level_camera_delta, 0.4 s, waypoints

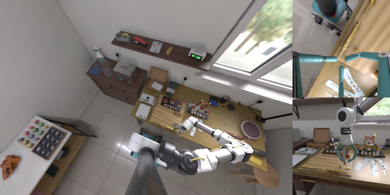R 358 1197 143, 0 100 0, 38 1 92, 26, tips 0 -19 167, 17 10 167, -17 10 168. Base. Camera 1260, 0 90 43, 100 1 0

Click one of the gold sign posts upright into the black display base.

R502566501500500500497t500501500i498499500m501499500 B500500500
